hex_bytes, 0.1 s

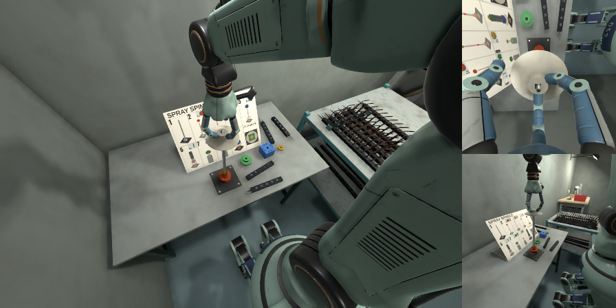R -27 387 342, 1 100 1, -13 1 -99, 59, tips 0 -70 149, 19 9 146, -20 9 146. Base. Camera 728, 0 83 56, 100 0 0

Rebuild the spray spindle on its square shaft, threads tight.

80B7FE81E7697F8800AFD800800800800800800800800800800800800
